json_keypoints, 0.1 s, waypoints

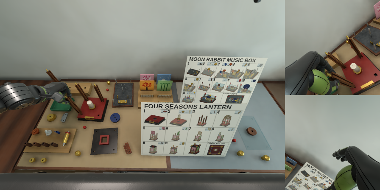R 530 -289 572, -1 0 -100, 100 0 -1, 96, tips 15 -12 123, 21 106 124, 4 106 125, -13 107 122, -28 104 102. L 410 352 194, 4 0 -100, -100 5 -4, 4, tips 16 -32 124, 16 -57 125, 7 -45 63, -10 -43 56, -22 -42 50. Base. Head 0 55. Camera 95 1 683, 57 0 -82, 0 -100 0
{"right": {"points": [530.5, -288.8, 691.7, 471.8, -289.0, 572.0, 587.8, -288.9, 571.3], "thumb": [15.0, -12.1, 123.1], "index": [21.1, 105.7, 124.2], "middle": [4.0, 106.4, 125.3], "ring": [-12.5, 106.7, 121.6], "little": [-28.1, 104.4, 102.2]}, "left": {"points": [404.3, 351.1, 314.0, 397.7, 352.1, 193.6, 421.5, 350.9, 194.6], "thumb": [15.6, -32.2, 124.0], "index": [15.9, -57.2, 125.2], "middle": [6.8, -44.9, 62.8], "ring": [-9.8, -43.3, 55.5], "little": [-22.3, -41.9, 50.5]}, "base": [0.0, 0.0, 0.000], "head": [0.001, 0.960]}

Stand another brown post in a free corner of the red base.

{"right": {"points": [530.4, -289.4, 691.6, 471.7, -289.5, 572.0, 587.7, -289.3, 571.3], "thumb": [14.9, -12.0, 123.1], "index": [21.1, 105.6, 124.3], "middle": [3.9, 106.3, 125.3], "ring": [-12.6, 106.7, 121.6]}, "left": {"points": [403.6, 351.5, 305.3, 398.9, 352.4, 185.0, 418.8, 351.3, 185.9], "thumb": [16.5, -46.2, 119.9], "index": [18.0, -45.4, 120.2], "middle": [6.8, -44.9, 62.6], "ring": [-9.9, -43.5, 55.5], "little": [-21.6, -41.0, 51.0]}, "base": [0.6, 0.3, 0.000], "head": [-0.002, 0.958]}
